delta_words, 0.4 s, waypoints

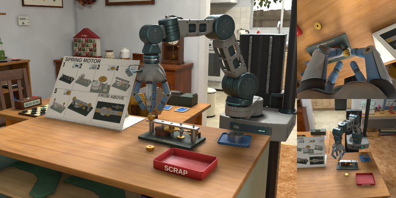R 9 305 1205, 0 100 0, 16 0 99, 41, tips 0 -30 157, 30 0 157, 0 30 157, -30 0 157. Base. Camera 423, 0 23 97, 100 1 0

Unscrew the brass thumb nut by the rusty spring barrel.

R down 23 near 1 tipaway 0t500500500i500500500m500500500r500500500
